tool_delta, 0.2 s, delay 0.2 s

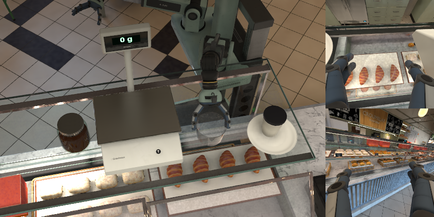R -413 1461 1709, -36 7 -93, -92 -21 34, 126, tips 0 -75 146, 12 74 147, -12 74 147. L 188 1328 913, 5 74 -67, -100 0 -7, 115, tips 0 67 146, 12 -66 147, -12 -63 147. Camera 2711, 0 80 60, 100 0 0

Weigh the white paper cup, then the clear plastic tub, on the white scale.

R500500500 L518505468498500503485t500492502i500509502m500508501
